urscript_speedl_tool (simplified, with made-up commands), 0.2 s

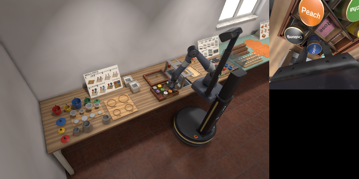R 482 1440 1467, 2 98 20, -100 0 10, 49. Base. Camera 1510, 1 72 70, 100 -1 0

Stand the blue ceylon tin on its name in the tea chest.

speedl(in_tool([0.004, -0.002, 0.007, 0.00, 0.00, 0.00]), a=5)
rq_move(165)
set_base([0.000, 0.000, 0.00])
